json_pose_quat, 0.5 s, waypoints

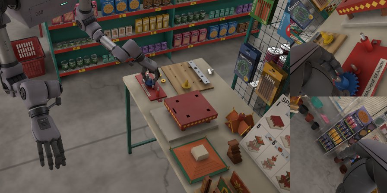R 516 -362 267, 18 -28 -94, 96 -16 23, 96, tips 15 -12 123, 26 105 124, 5 106 125, -16 106 122, -40 102 103. L 314 375 46, 3 0 -100, -82 -57 -2, 32, tips 15 -24 124, 23 -70 125, 5 -71 125, -11 -40 65, -27 -37 58. Base. Camera 1129 -597 1065, -49 56 -67, 75 67 1
{"right": {"position": [0.516, -0.362, 0.267], "rotation": [0.167, 0.760, 0.628, -0.019], "gripper": 0.096, "thumb": [0.015, -0.012, 0.123], "index": [0.026, 0.105, 0.124], "middle": [0.005, 0.106, 0.125], "ring": [-0.016, 0.106, 0.122], "little": [-0.040, 0.102, 0.103]}, "left": {"position": [0.314, 0.375, 0.046], "rotation": [0.006, -0.887, 0.461, -0.014], "gripper": 0.032, "thumb": [0.015, -0.024, 0.124], "index": [0.023, -0.070, 0.125], "middle": [0.005, -0.071, 0.125], "ring": [-0.011, -0.040, 0.065], "little": [-0.027, -0.037, 0.058]}, "base": [0.000, 0.000, 0.000]}

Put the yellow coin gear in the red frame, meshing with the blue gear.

{"right": {"position": [0.516, -0.363, 0.267]}, "left": {"position": [0.314, 0.374, 0.056], "index": [0.023, -0.071, 0.125], "ring": [-0.011, -0.040, 0.066], "little": [-0.027, -0.037, 0.059]}}
